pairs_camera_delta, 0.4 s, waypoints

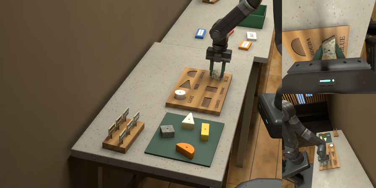R 353 -95 2190, -3 88 48, 95 17 -25, 40. Base. Camera 991, 3 -88 -48

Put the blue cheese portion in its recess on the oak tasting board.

position x=-1 y=+4 z=+2 grip=+16 | base forward=+0 left=+0 turn_left=+0.0
